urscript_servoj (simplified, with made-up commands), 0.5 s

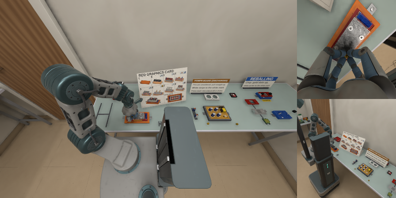R joints 20 104 10 138 0 32 153, 67 -277 62, 0 0 -100, 13 99 0, 12, tips 0 -15 156, 16 0 157, 0 16 157, -15 0 157. Torso joints 582. Base. Head -90 52. Camera -60 88 747, 0 -62 -79, -100 0 0
servoj([0.3535, 1.8135, 0.1721, 2.4028, -0.0019, 0.5635, 2.6749])
rq_move(236)
set_thumb([0.000, -0.015, 0.156])
set_index([0.016, 0.000, 0.157])
set_middle([0.000, 0.016, 0.157])
set_ring([-0.015, 0.000, 0.157])
set_torso([0.582])
set_base([0.000, 0.000, 0.0000])
set_head([-1.5706, 0.9069])

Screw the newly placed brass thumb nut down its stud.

servoj([0.2316, 1.9163, 0.2234, 2.3214, -0.0039, 0.5965, 1.5633])
rq_move(229)
set_thumb([0.000, -0.018, 0.157])
set_index([0.019, 0.000, 0.157])
set_middle([0.000, 0.018, 0.157])
set_ring([-0.018, 0.000, 0.157])
set_base([0.000, 0.000, -0.0001])
